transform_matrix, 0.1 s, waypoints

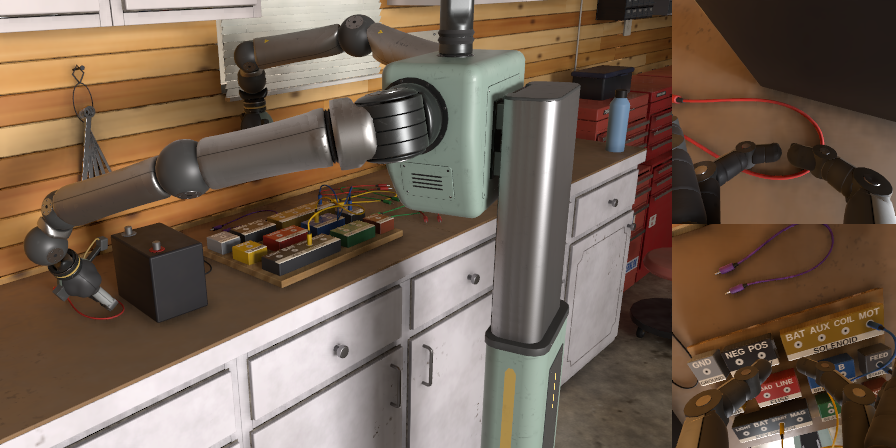R 689 -238 202, -2 -5 -100, -44 -90 5, 23, tips 0 -21 145, 23 102 129, 0 19 146, -23 99 133. L 713 327 27, 16 -58 -80, -97 4 -22, 4, tips 0 12 129, 23 -99 132, 0 -10 130, -23 -100 131. Base. Camera -381 1207 658, 47 -82 -33, -87 -50 -2
right matrix: 0.899 -0.437 -0.024 0.689 -0.437 -0.898 -0.046 -0.238 -0.001 0.051 -0.999 0.202; gripper: 0.023; thumb: 0.000 -0.021 0.145; index: 0.023 0.102 0.129; middle: 0.000 0.019 0.146; ring: -0.023 0.099 0.133
left matrix: -0.162 -0.974 0.157 0.713 -0.810 0.041 -0.585 0.327 0.564 -0.222 -0.796 0.027; gripper: 0.004; thumb: 0.000 0.012 0.129; index: 0.023 -0.099 0.132; middle: 0.000 -0.010 0.130; ring: -0.023 -0.100 0.131
base: 0.000 0.000 0.000

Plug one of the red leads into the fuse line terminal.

right matrix: 0.899 -0.436 -0.026 0.689 -0.437 -0.898 -0.048 -0.239 -0.003 0.055 -0.998 0.202; gripper: 0.024; index: 0.023 0.103 0.129; middle: 0.000 0.020 0.146; ring: -0.023 0.103 0.129
left matrix: -0.155 -0.974 0.166 0.715 -0.816 0.031 -0.577 0.327 0.557 -0.225 -0.799 0.007; gripper: 0.005; thumb: 0.000 0.012 0.128; index: 0.023 -0.104 0.128; ring: -0.023 -0.102 0.129
